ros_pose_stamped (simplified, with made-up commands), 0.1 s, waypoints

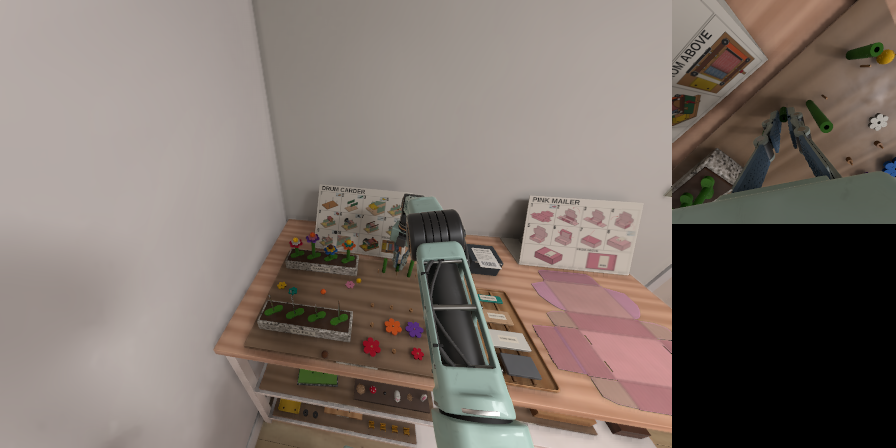R 697 60 60, 0 0 -100, -35 -94 0, 13. Base. Camera 5 156 720, 79 19 -58, 24 -97 0
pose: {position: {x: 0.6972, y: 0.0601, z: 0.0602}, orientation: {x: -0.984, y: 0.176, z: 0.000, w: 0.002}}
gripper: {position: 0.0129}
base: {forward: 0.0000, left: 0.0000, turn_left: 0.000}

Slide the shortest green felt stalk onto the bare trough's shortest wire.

pose: {position: {x: 0.6972, y: 0.0601, z: 0.0662}, orientation: {x: -0.984, y: 0.176, z: 0.000, w: 0.002}}
gripper: {position: 0.0093}
base: {forward: -0.0003, left: -0.0002, turn_left: 0.000}
